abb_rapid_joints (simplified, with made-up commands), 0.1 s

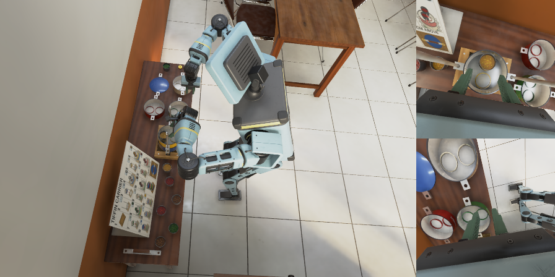R joints 130 55 -118 126 89 -73 -22, 400 -251 149, 0 0 -100, -100 1 0, 28. L joints 114 22 -99 114 60 -83 -84, 485 45 166, 44 0 -90, 0 -100 0, 58. Torso joints 430. Base. Camera 383 841 1586, -7 -47 -88, -99 -4 10
T_ROB_R: MoveAbsJ [130.0,55.5,-117.9,125.6,88.8,-73.1,-21.6], v10, fine, tool0;
T_ROB_R: g_MoveTo 27.9;
T_ROB_L: MoveAbsJ [114.2,22.2,-99.4,114.5,59.7,-83.3,-84.0], v10, fine, tool0;
T_ROB_L: g_MoveTo 57.8;
Set_torso [430.1];
Set_base [0.0,0.0,0.0];

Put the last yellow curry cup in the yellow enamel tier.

T_ROB_R: MoveAbsJ [130.0,55.4,-117.9,125.6,88.8,-73.1,-21.6], v10, fine, tool0;
T_ROB_L: MoveAbsJ [114.0,28.0,-99.4,121.9,61.3,-84.7,-82.6], v300, fine, tool0;
T_ROB_L: g_MoveTo 66.8;
Set_base [0.0,0.1,0.0];
